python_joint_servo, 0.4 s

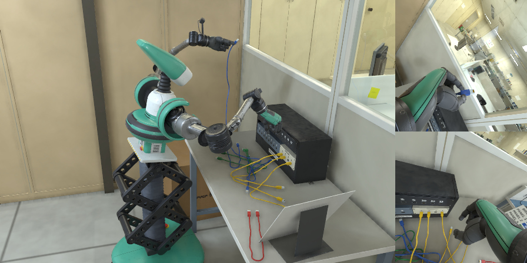R joints 130 84 -103 124 -112 86 -98, 485 -346 1048, 13 16 -98, 77 -64 0, 14, tips 15 26 124, 15 67 125, 7 44 74, -10 40 66, -21 39 59. L joints 135 55 -73 117 -114 76 -25, 502 109 1391, 69 -72 -9, -69 -68 24, 1, tips 13 -36 123, 16 -58 125, 7 -45 63, -10 -42 56, -22 -42 51. Torso joints 213. Base. Camera -490 -1685 1776, 36 84 -41, 92 -40 0
right.servo_j([2.274, 1.458, -1.790, 2.157, -1.948, 1.506, -1.707])
right.gripper.move(0.014)
right.move_thumb(0.015, 0.026, 0.124)
right.move_index(0.015, 0.067, 0.125)
right.move_middle(0.007, 0.044, 0.074)
right.move_ring(-0.010, 0.040, 0.066)
right.move_little(-0.021, 0.039, 0.059)
left.servo_j([2.350, 0.959, -1.269, 2.037, -1.989, 1.330, -0.443])
left.gripper.move(0.001)
left.move_thumb(0.013, -0.036, 0.123)
left.move_index(0.016, -0.058, 0.125)
left.move_middle(0.007, -0.045, 0.063)
left.move_ring(-0.010, -0.042, 0.056)
left.move_little(-0.022, -0.042, 0.051)
torso.move(0.213)
base.move(0.000, 0.000, 0.000)

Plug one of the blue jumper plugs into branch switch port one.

right.gripper.move(0.015)
right.move_thumb(0.015, 0.027, 0.125)
right.move_middle(0.006, 0.043, 0.074)
left.gripper.move(0.000)
left.move_thumb(0.017, -0.055, 0.115)
left.move_index(0.020, -0.037, 0.115)
left.move_ring(-0.011, -0.042, 0.056)
left.move_little(-0.021, -0.041, 0.052)
